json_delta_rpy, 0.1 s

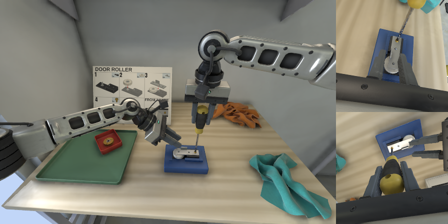R 441 -170 212, 0 0 -100, 32 95 0, 33. L 469 -106 100, -17 -75 -64, -98 21 0, 25. Base. Head -9 34. Camera 127 -14 471, 81 -13 -57, -16 -99 0

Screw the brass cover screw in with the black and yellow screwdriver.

{"right": {"rotation": {"roll": -0.1, "pitch": 0.0, "yaw": -10.0}, "grip": 0.21}}
